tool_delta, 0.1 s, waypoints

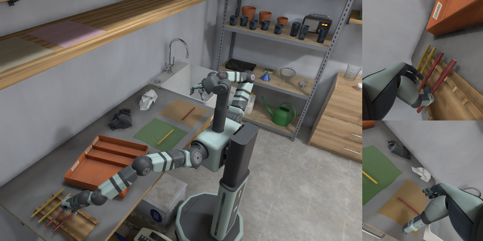R 135 934 1443, -1 100 0, -77 -1 64, 81, tips 13 -10 103, 18 89 104, 3 90 105, -11 90 102. L -509 1129 689, -24 96 -14, 85 14 -51, 13, tips 14 -22 91, 14 -58 92, 6 -37 63, -8 -34 55. Base. Camera 2039, 2 62 78, 100 -3 0

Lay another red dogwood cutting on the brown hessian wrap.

R499500500501499500500 L495500509500499500499t500499500i500500500m500500500r500500499 B500500500
